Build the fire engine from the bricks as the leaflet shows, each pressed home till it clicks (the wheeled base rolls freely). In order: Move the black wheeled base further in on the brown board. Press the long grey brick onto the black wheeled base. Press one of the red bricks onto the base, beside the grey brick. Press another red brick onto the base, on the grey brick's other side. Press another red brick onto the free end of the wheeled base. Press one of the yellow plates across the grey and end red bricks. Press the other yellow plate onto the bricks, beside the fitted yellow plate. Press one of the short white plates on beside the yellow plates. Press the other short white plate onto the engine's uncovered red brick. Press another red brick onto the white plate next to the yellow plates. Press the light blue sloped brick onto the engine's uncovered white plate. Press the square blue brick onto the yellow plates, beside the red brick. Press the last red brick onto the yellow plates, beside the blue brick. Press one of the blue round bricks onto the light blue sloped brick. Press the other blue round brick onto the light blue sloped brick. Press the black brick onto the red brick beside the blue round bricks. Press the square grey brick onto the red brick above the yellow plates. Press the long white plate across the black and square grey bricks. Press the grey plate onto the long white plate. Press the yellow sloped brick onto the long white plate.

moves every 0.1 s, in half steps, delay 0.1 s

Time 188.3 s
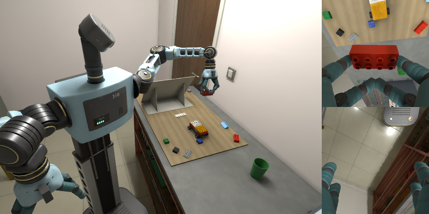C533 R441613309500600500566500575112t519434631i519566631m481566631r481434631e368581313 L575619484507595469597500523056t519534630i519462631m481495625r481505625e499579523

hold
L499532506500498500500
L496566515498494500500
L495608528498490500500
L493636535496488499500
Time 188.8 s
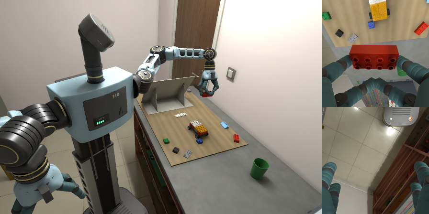C533 R441613308500600500566500575112t519434631i519566631m481566631r481434631e368581313 L576623484507595469597500524056t519534630i519462631m481495625r481505625e499580524

L494654540497486497500e483518508
L493664542497486497500e490524508
L494668540497486497500e503528505
L491668541497484497500e514528502
L492658537499484498500e523534500
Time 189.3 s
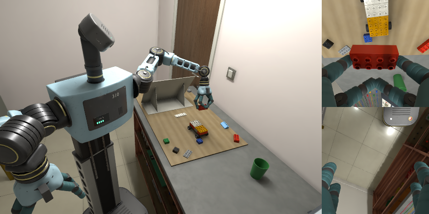C533 R441613309500600500566500575112t519434631i519566631m481566631r481434631e368581313 L575649491510594467595500531056t519534630i519462631m481495625r481506625e496583525

L493644535499484498500
L493620527499486498500
L495594519
L495560511500492498500
hold
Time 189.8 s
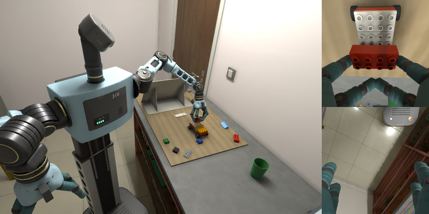C533 R441613309500600500566500575112t519434631i519566631m481566631r481434631e368581313 L574679497515593465591501541056t519534630i519462631m481495625r481506625e501589525

hold
hold
hold
hold
L500502498500502502500
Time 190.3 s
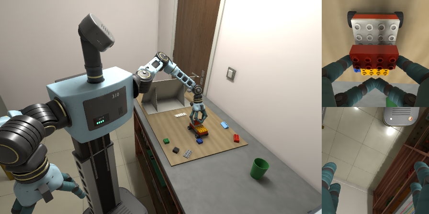C533 R441613309500600500566500575112t519434631i519566631m481566631r481434631e368581313 L574683498516593466590500543056t519534630i519462631m481495625r481506625e502590524

L503506497501504504500
L503508497
L500508498
L500506500
L498506501t500470492i500547480
